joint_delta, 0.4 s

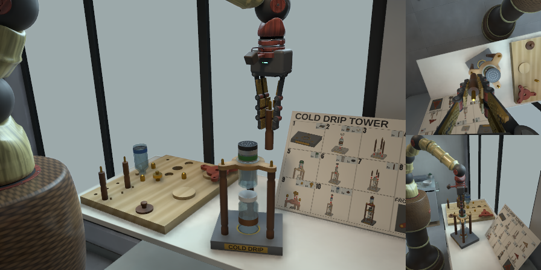R joints 36 26 20 71 1 64 -41, 581 -400 1172, 0 1 -100, -9 100 1, 20. Torso joints 342. Base. Camera -122 -916 1403, 64 71 -29, 73 -68 -4

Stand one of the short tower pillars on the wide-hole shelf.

R504514505493498483497490 B500500500
